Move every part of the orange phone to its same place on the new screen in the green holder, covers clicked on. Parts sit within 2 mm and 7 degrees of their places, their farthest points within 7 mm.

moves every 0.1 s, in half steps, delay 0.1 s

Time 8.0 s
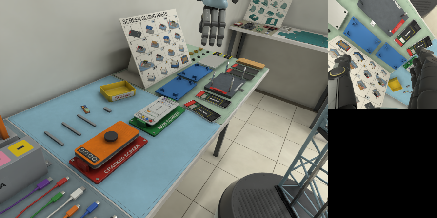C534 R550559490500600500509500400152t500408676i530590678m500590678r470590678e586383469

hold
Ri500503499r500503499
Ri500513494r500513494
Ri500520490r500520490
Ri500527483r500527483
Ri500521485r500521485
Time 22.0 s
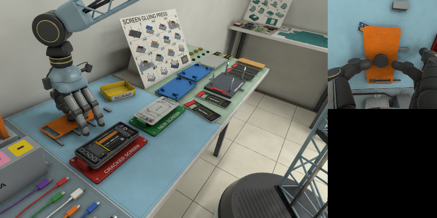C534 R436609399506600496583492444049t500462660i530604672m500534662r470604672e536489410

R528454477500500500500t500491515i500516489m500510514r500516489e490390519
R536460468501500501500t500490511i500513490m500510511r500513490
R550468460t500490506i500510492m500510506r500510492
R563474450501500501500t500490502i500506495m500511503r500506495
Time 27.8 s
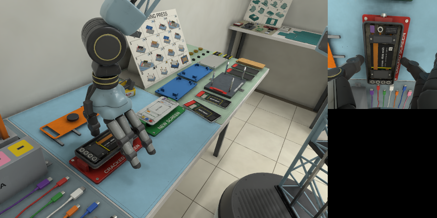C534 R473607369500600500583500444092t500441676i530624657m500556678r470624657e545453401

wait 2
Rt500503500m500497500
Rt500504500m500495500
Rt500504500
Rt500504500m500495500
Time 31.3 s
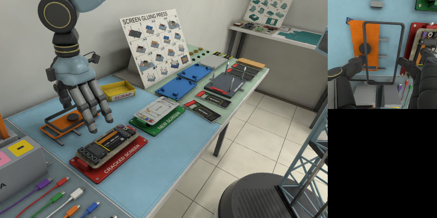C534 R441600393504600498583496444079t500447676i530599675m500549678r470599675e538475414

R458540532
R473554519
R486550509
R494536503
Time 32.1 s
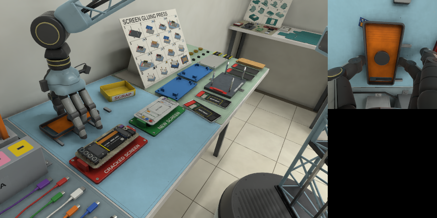C534 R435612398504600498582496444079t500447676i530599675m500549678r470599675e535492414

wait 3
Rt500504500m500493499
Rt500501500m500499500
Rt500499500m500501500
Rt500499500
Rt500499500m500501500
Rt500498500
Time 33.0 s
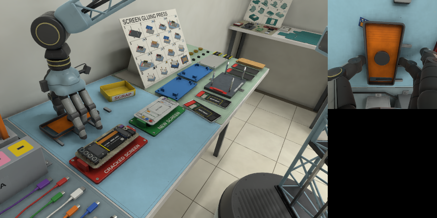C534 R435613398504600498582496444083t500445676i530599675m500552678r470599675e535492414

Rt500495500m500503500
Rt500495500m500503500
Rt500495500
Rm500501500
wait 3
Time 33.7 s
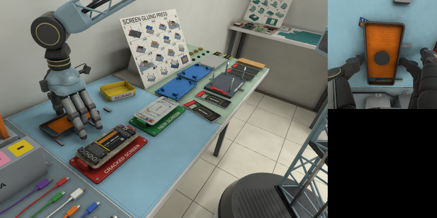C534 R435613398504600498582496444091t500440676i530599675m500554678r470599675e535492414

R500496500
R500488500
R500476500t500501500i500507496m500501500r500507496
R501466499t500501500i500526482m500498500r500526482
R506456494t500504500m500495500
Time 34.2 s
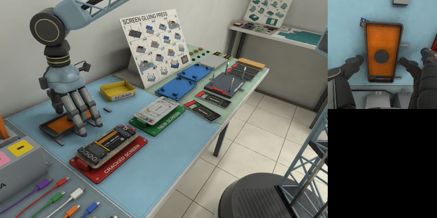C534 R435608398504600498582496444089t500441676i530609670m500554678r470609670e535489414

R510452487t500502500m500491498
R522456471t500500501m500490493
R536466454500500500500t500503500m500489488
R550480437500500503500t500507500m500495493
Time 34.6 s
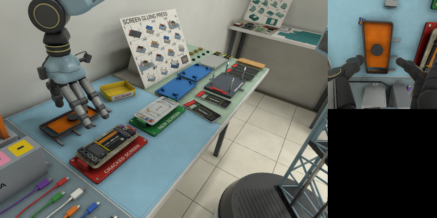C534 R439600392503600498583496444076t500442676i530624657m500541671r470624657e537477413

R560490427t500510498m500496492
R564496423501500501500t500511494
R565498421t500512489
R565500421501498501500t500507492
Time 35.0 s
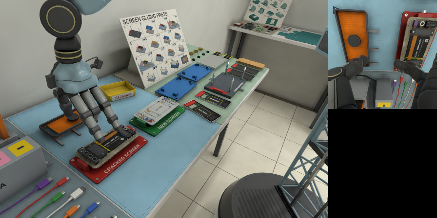C534 R452599377501600499582498443058t500455671i530625657m500537663r470625657e541463406

R563500424501498501500t500505492
R556506434t500503494
R544516446t500502501i500499501m500495499r500499501
R529530464500500500500t500497502i500500499m500500501r500500499
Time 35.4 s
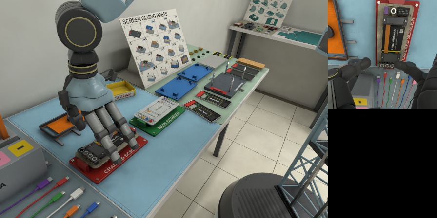C534 R464600363500600500583500444051t500461663i530625657m500536663r470625657e544456398

R517534480t500500499i500500499m500499500r500500499
R507524493t500500497i500501499m500502500r500501499
R501510499
Rt500500499m500501500
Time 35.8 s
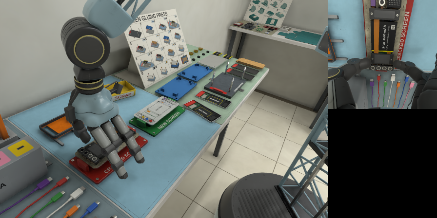C534 R466605360500600500583500444052t500461662i530625656m500536663r470625656e543458396

hold
hold
R501502501
R501508501
R501510501
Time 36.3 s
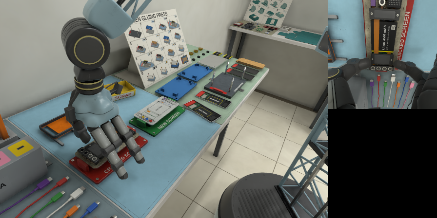C534 R466606360500600500583500444052t500461661i530625657m500536663r470625657e543458396

R500510500
R500506500
R500506500
hold
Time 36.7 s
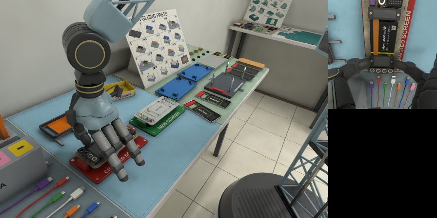C534 R466608360500600500583500444052t500461661i530625657m500536663r470625657e542460396

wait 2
Rt500504497m500497497
Rt500505497m500495497
hold
Rt500500501m500501500
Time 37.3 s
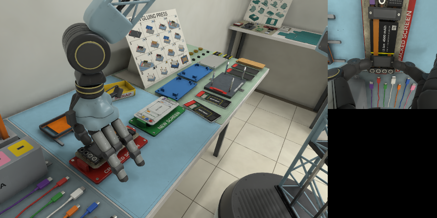C534 R466608360500600500583500444048t500463659i530625657m500535661r470625657e542460396

Ri500496503m500497499r500496503
Ri500493506r500493506
Rt500501500i500493506r500493506
Rt500502499i500493505r500493505
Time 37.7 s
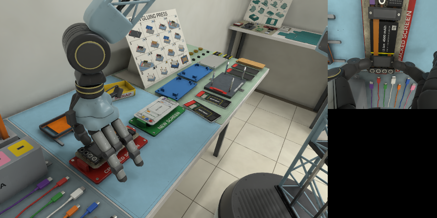C534 R466608360500600500583500444048t500462660i530619662m500534661r470619662e542460396

Ri500493505m500498499r500493505
Ri500494504r500494504
hold
R500498500
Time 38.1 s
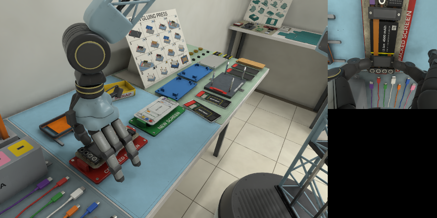C534 R466608360500600500583500444048t500463660i530612667m500534661r470612667e542460396

R500496500
R500488500
R500482500
R504476499
R513476498
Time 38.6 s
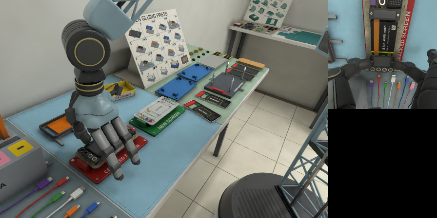C534 R466605360500600500583500444048t500463660i530611667m500534661r470611667e543457396

R528480494
R547490489e520464486
R572498483
R590500479
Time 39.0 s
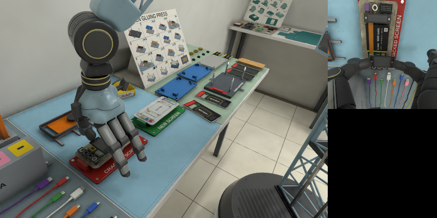C534 R473602358500600500583500444048t500463660i530611667m500534661r470611667e547450394

R602500479
R606504477
R596514479
R582524482
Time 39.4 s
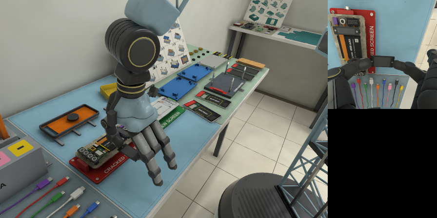C534 R495603354499600500583501444048t500463660i530611667m500534661r470611667e553440388

R559538488
R535548492
R517548497
R507536498
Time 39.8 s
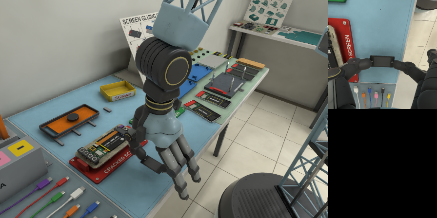C534 R505611352500600500583500444048t500463660i530611667m500534661r470611667e552443384

R501518499
R500508500
R500506500
hold
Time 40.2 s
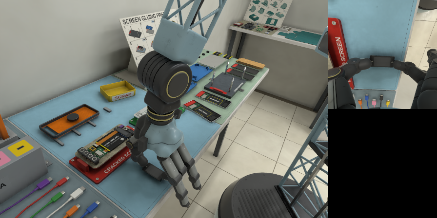C534 R506615351500600500583500444048t500463660i530611667m500534661r470611667e551445383

hold
hold
Rm500499500
Rt500500499m500499500
Rt500499501m500501501
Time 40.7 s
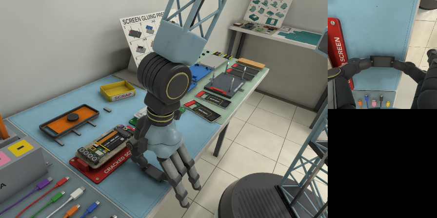C534 R506616351500600500583500444049t500463660i530611667m500535661r470611667e551445383

Rt500498502m500501502
Rt500498503i500502499m500502503r500502499
Ri500507495m500502503r500507495
Ri500507495r500507495
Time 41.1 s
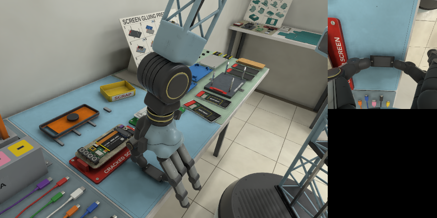C534 R506616351500600500583500444053t500461662i530614665m500537664r470614665e551445383

hold
hold
Ri500501499r500501499
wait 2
R500498500
R500490500
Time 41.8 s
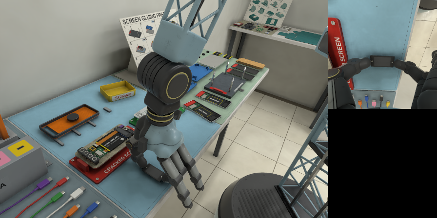C534 R506615351500600500583500444054t500461663i530619662m500538665r470619662e551445383

R500480503i500506495r500506495
R496462507t500500499m500499499
R489450511
R475448526t500500499
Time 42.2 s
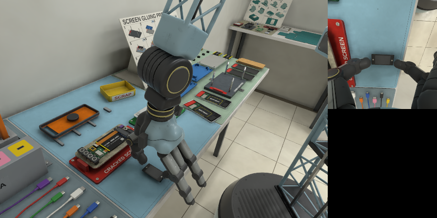C534 R505610352500600500583500444053t500461662i530624658m500537664r470624657e554440386

R462460544
R446474562e494498550
R437486573
R435496576
